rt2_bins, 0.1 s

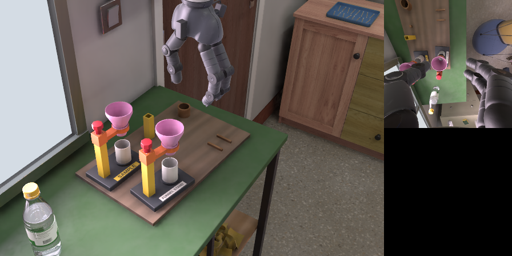R 549 -439 297, 1 2 -100, -73 68 0, 81, tips 0 -52 176, 15 51 178, -15 51 178. Base. Camera 552 358 804, 0 -79 -62, -100 -1 2

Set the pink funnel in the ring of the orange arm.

1 128 128 128 128 128 128 119 128 128 128 128 128 128 128 128 128 128 128 128
